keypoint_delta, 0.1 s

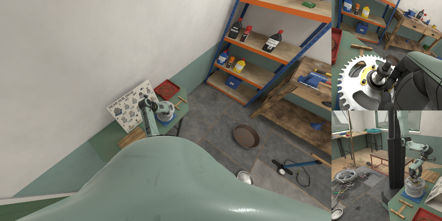R -23 849 519, -1 99 15, 97 -3 23, 1, tips 22 40 129, 24 68 131, 8 53 89, -13 49 80. Base. Head -3 58. Camera 992, 0 85 53, 100 0 0

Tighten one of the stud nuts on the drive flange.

R494501501513500504505500492t501506497i501496497m500500498r500500498 B500500500
